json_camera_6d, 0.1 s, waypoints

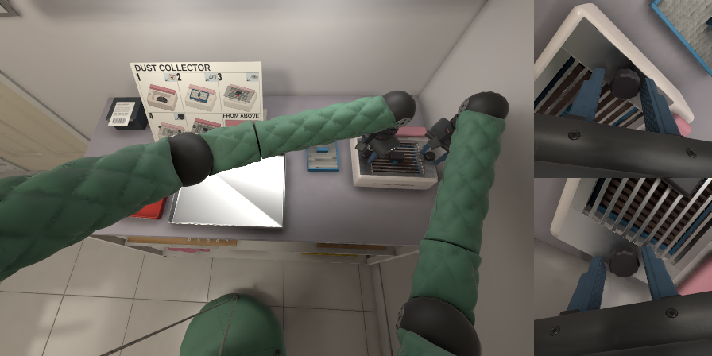R 514 -70 748, 5 41 91, -64 -69 35, 40. L 319 -79 763, 6 41 91, -45 -80 39, 40. Base. Camera 775, -6 -42 -91
{"right": {"position": [0.514, -0.070, 0.748], "rotation": [-0.767, 0.599, -0.231, -0.640, -0.686, 0.347], "gripper": 0.040}, "left": {"position": [0.319, -0.079, 0.763], "rotation": [-0.891, 0.433, -0.135, -0.450, -0.804, 0.389], "gripper": 0.040}, "base": [0.000, 0.000, 0.000]}

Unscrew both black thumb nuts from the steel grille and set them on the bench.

{"right": {"position": [0.513, -0.071, 0.748], "rotation": [-0.999, 0.012, 0.052, 0.011, -0.909, 0.418], "gripper": 0.040}, "left": {"position": [0.319, -0.078, 0.764], "rotation": [-0.970, -0.194, 0.146, 0.237, -0.889, 0.392], "gripper": 0.040}, "base": [0.000, 0.000, 0.000]}
